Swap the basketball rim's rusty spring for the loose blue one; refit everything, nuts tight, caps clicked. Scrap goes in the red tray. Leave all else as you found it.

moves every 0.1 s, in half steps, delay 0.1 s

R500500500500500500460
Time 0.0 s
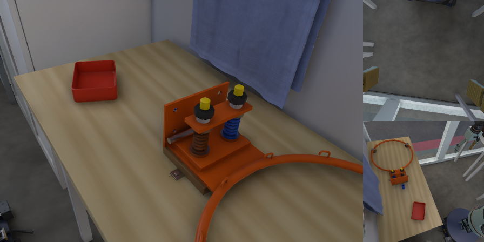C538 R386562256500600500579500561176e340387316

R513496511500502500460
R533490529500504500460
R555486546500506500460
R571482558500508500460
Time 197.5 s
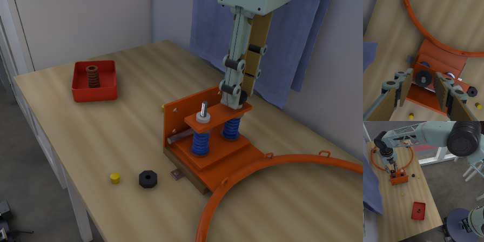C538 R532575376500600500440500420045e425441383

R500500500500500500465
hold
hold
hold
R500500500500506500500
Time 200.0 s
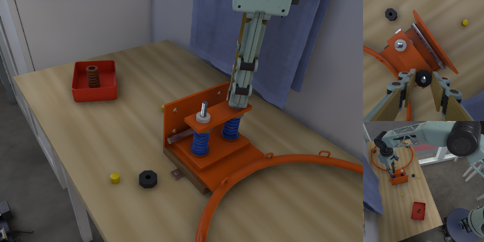C538 R532575376500600500520500598033e425441383

R500500500500580500500
R500500500500580500500
R500500500500580500500
R500500500500580500500
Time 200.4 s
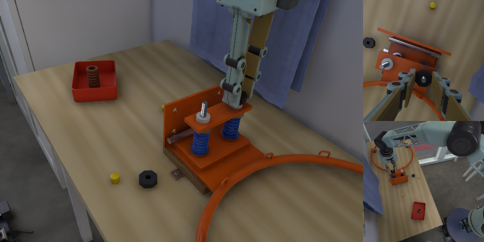C538 R532575376500600500572500569033e425441383

R500500500500580500500
R500500500500582500500
R500500500500582500500
R500500500500580500500
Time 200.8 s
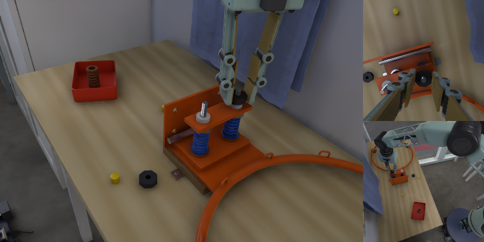C538 R532575376500600500599500515033e425441383

R500500500500580500500
R501500502500580500500
R501500502500580500500
R500500500500580500500
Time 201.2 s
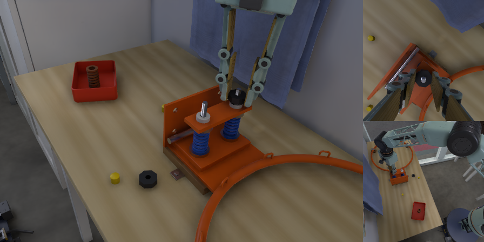C538 R532575376500600500590500456033e425441383

R500500500500580500500
R500500500500580500500
R500500500500582500500
R500500500500576500500
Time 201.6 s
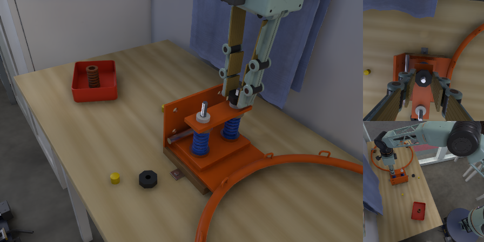C538 R532575376500600500548500412033e425441383

R500500500500546500500
R500500500500516500500
hold
hold
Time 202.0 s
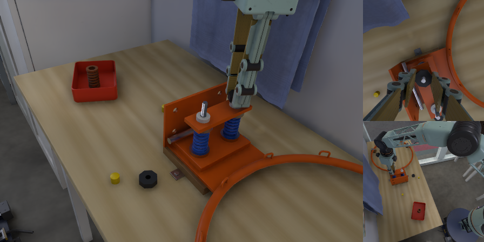C538 R532575376500600500514500401033e425441383

R500500500500498500514
hold
R500500500500500500500
hold
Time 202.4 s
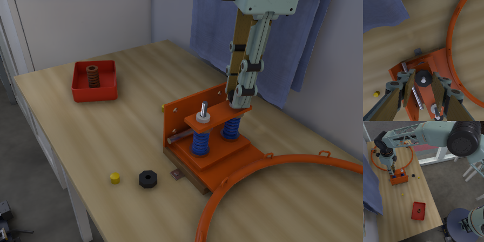C538 R532575376500600500514500401044e425441383

R500500500500494500500
R500500500500466500500
R500500500500436500500
R500500500500422500500
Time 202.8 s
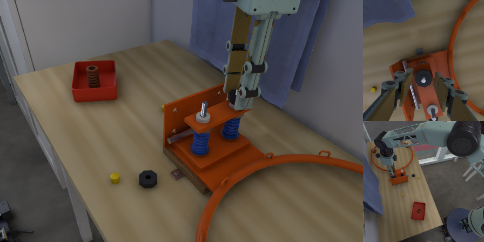C538 R532575376500600500531500405048e425441383

R500500500500420500500
R500500500500420500500
R500500500500418500500
R500500500500420500500
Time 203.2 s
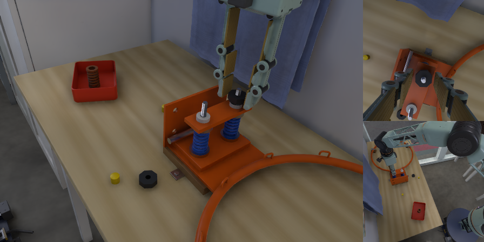C538 R532575376500600500580500440048e425441383

R500500500500420500500
R500500500500420500500
R500500500500420500500
R500500500500420500500
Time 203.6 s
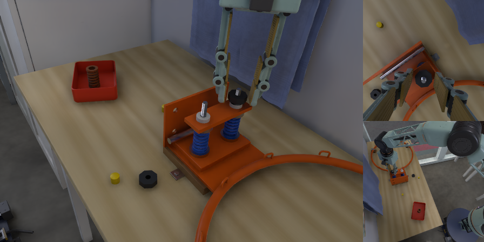C538 R532575376500600500600500496048e425441383

R500500500498420501500
R500500500498420501500
R501500502500420500500
R500500500500420500500
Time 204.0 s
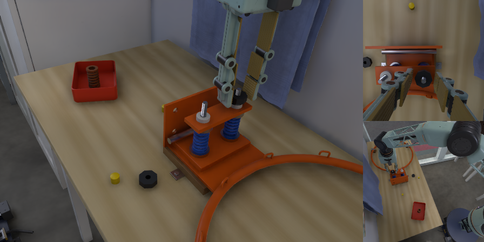C538 R532575376500600500584500554048e425441383

R500500500500420500500
R500500500500420500500
R500500500500420500500
R500500500500420500500
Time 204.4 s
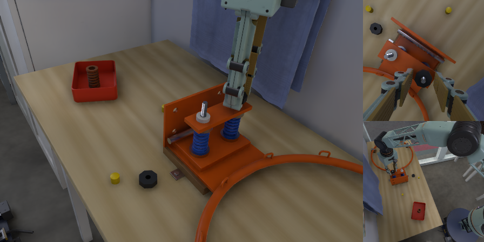C538 R532575376500600500538500593048e425441383

R500500500500420500500
R500500500500420500500
R500500500500418500500
R500500500498418501500
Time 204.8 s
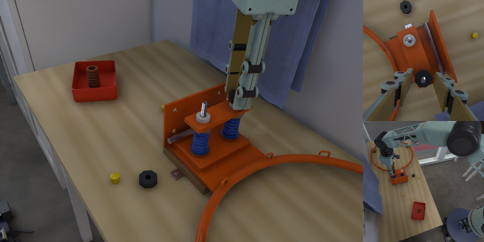C538 R532575376500600500478500598048e425441383

R500500500498420501500
R500500500500420500500
R501500497500420500500
R502500499500420500500
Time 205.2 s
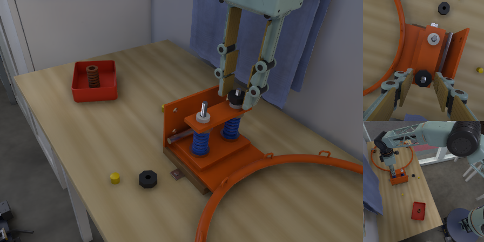C538 R532575376500600500426500567048e425441383

R501500502500420500500
R500500500500420500500
R500500500500420500500
R500500500500420500500
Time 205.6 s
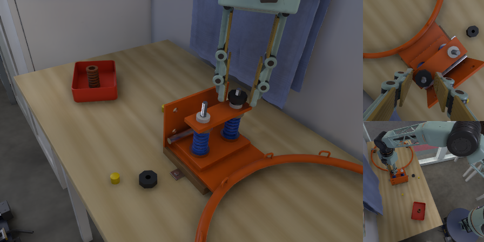C538 R532575376500600500401500512048e425441383

R500500500500420500500
R500500500500420500500
R500500500500420500500
R500500500500420500500
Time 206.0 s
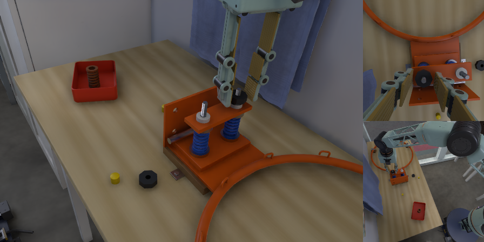C538 R532575376500600500412500453048e425441383

R500500500500426500500
R500500500500454500500
R500500500500484500500
hold
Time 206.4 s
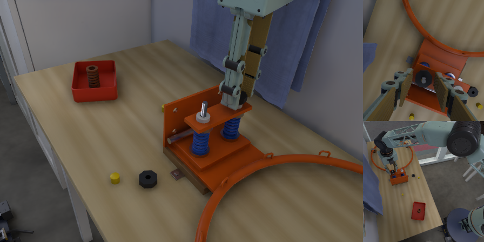C538 R532575376500600500440500420048e425441383

hold
R500500500500500500460
R500500500500500500460
R500500500500500500460
hold
R500500500500500500463
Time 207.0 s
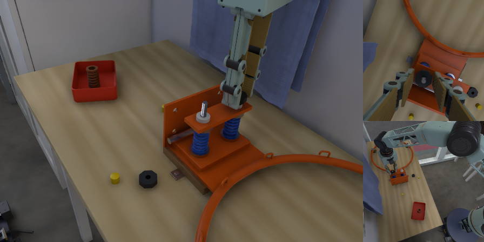C538 R532575376500600500440500420036e425441383

hold
hold
hold
R500500500500506500500
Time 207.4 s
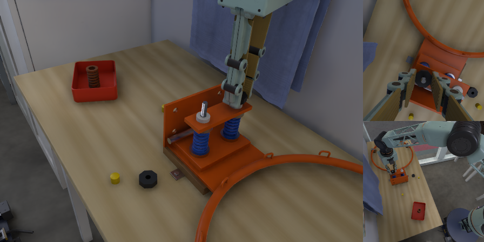C538 R532575376500600500440500420033e425441383

R500500500500534500500
R500500500500564500500
R500500500500578500500
R500500500500580500500
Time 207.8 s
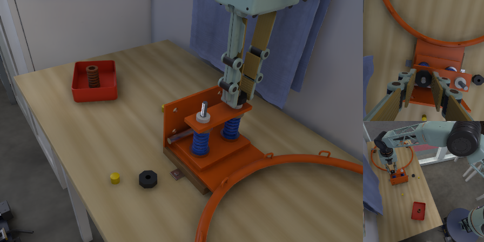C538 R532575376500600500418500443033e425441383

R500500500500580500500
R500500500500580500500
R500500500500580500500
R500500500500578500500
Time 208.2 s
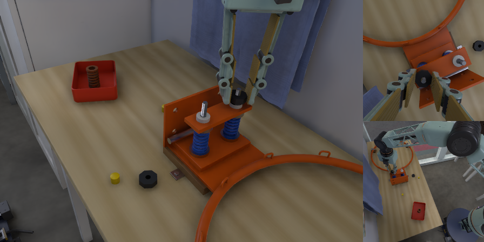C538 R532575376500600500400500500033e425441383

R500500500500580500500
R500500500500580500500
R500500500500580500500
R500500500500580500500
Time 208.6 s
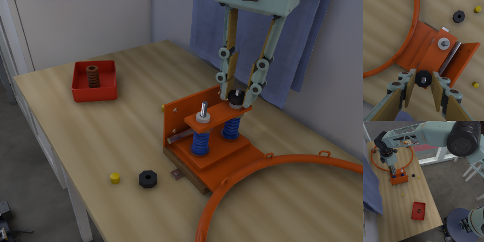C538 R532575376500600500418500557033e425441383

R500500500500580500500
R500500500500578500500
R500500500500578500500
R500500500500580500500
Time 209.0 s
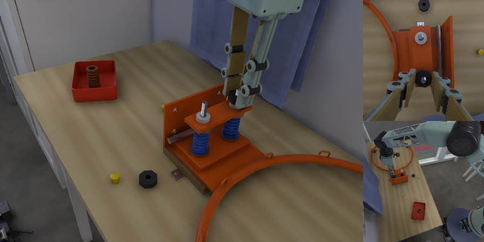C538 R532575376500600500465500594033e425441383

R500500500500580500500
R500500500500580500500
R500500500500580500500
R500500500500580500500
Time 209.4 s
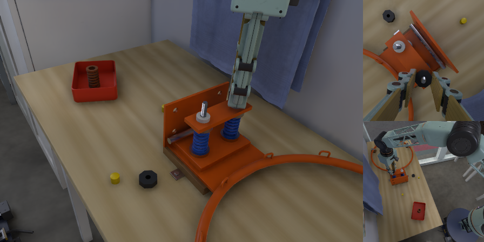C538 R532575376500600500524500597033e425442383

R500500500500580500500
R500500500500580500500
R500500500500580500500
R500500500500580500500
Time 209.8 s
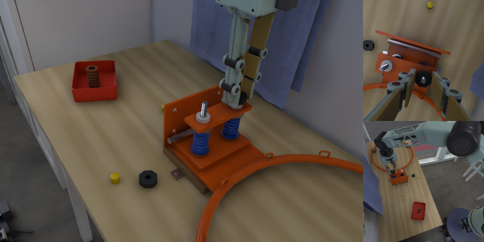C538 R532575376500600500575500566033e425442383

R500500500500578500500
R500500500500566500500
R500500500500554500500
R500500500500546500500
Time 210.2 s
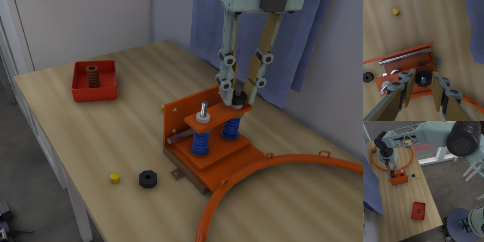C538 R532575376500600500598500518033e425441383

R500500500500544500500
R500500500500544500500
R500500500500544500500
R500500500500544500500
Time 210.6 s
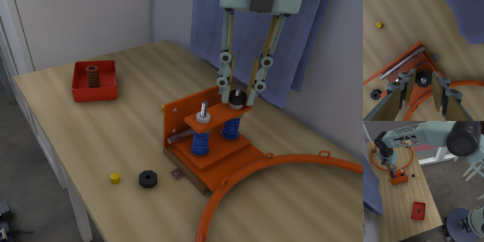C538 R532575376500600500599500484033e425441383

R500500500500544500500
R500500500500544500500
R500500500500544500500
R500500500500546500500
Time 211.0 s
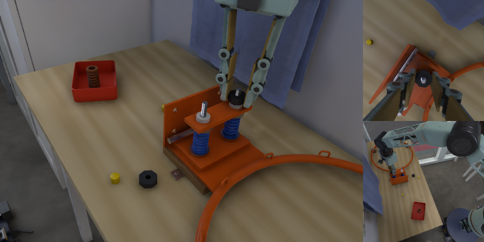C538 R532575376500600500588500453033e425441383

R500500500500546500500
R500500500500544500500
R500500500500544500500
R500500500500546500500
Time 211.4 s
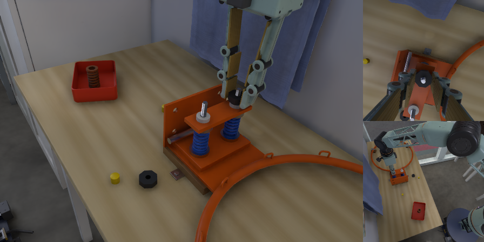C538 R532575376500600500568500426033e425442383

R500500500500546500500
R500500500500546500500
R500500500500546500500
R500500500500546500500
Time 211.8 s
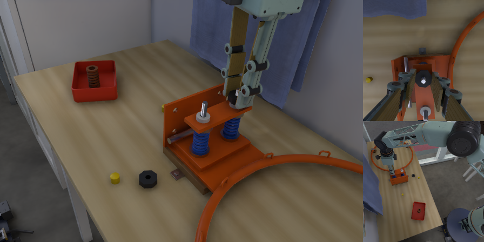C538 R532575376500600500539500408033e425442383

R500500500500544500500
R500500500500530500500
R500500500500514500500
hold
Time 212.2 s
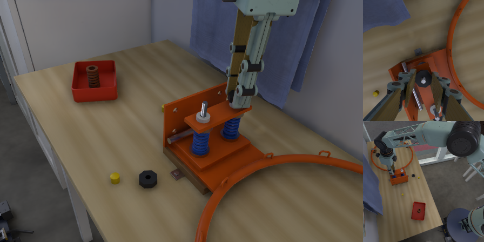C538 R532575376500600500515500401033e425442383

hold
R500500500500502500514
hold
hold
hold
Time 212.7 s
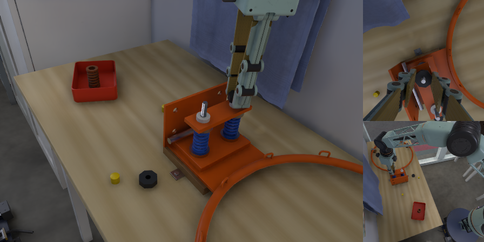C538 R532575376500600500515500401038e425442383

hold
hold
R500500500500488500500
R500500500500456500500
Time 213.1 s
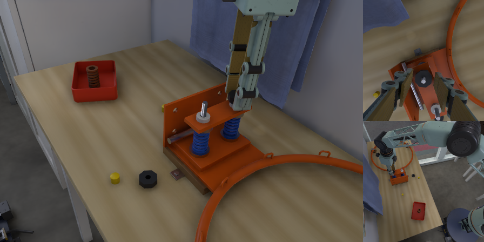C538 R532575376500600500515500401048e425442383

R500500500500428500500
R500500500500416500500
R500500500500416500500
R500500500500418500500
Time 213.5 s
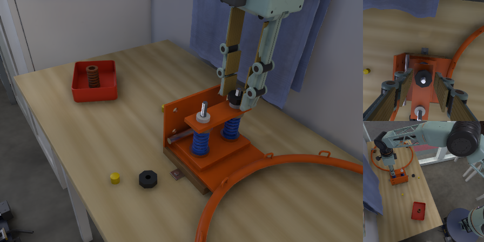C538 R532575376500600500563500422048e425442383

R500500500500418500500
R500500500500416500500
R500500500500416500500
R500500500500418500500
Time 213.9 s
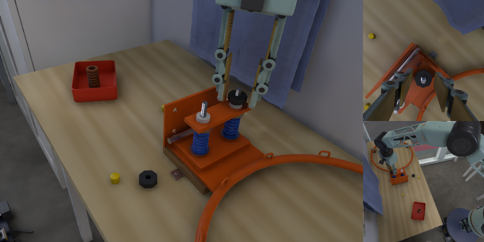C538 R532575376500600500597500474048e425441383

R500500500500432500500
R500500500500462500500
hold
hold
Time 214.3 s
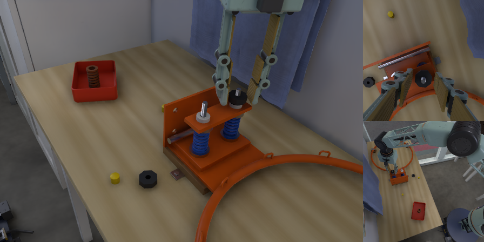C538 R532576376500600500599500515048e425441383

R500500500500502500460
R500500500500500500460
R500500500500500500460
R500500500500500500460
R500500500500500500465
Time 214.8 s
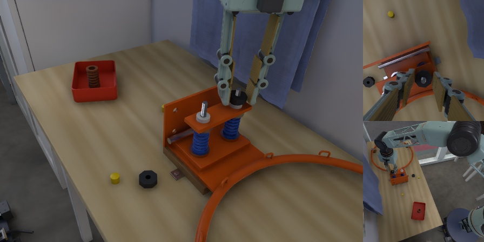C538 R532576376500600500599500514034e425441383

hold
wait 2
R500500500500502500500
R500500500500516500500
R500500500500536500500
